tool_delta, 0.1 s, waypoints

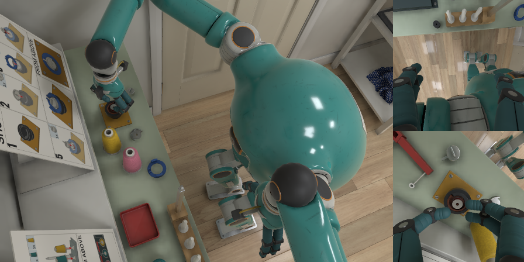R -166 927 544, 1 100 -1, 88 -1 -48, 23, tips 0 -21 128, 12 19 130, -12 18 130. L 205 755 174, 0 100 0, -26 0 97, 126, tips 0 75 145, 12 -74 147, -12 -74 147. Base. Camera 989, 8 89 45, 100 -9 0

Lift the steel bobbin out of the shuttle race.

R500497506501500499498t500501501i500501501m500501501 L500499500500500500500 B500500500
